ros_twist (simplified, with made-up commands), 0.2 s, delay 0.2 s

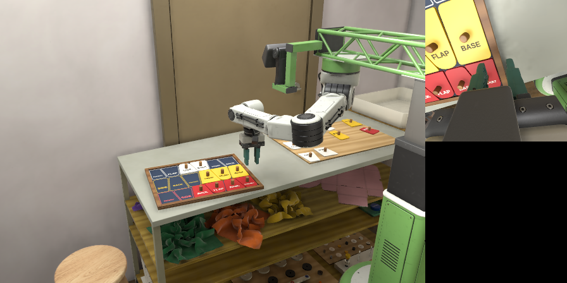R 454 315 77, 0 0 -100, -22 -98 0, 33. Base. Camera -736 1030 762, 84 -38 -39, -42 -91 -3

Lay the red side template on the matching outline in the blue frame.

twist: {linear: {x: 0.150, y: -0.185, z: -0.001}, angular: {x: 0.00, y: 0.00, z: 0.00}}
gripper: {position: 0.033}
cmd_vel: {linear: {x: 0.000, y: 0.000}, angular: {z: 0.00}}
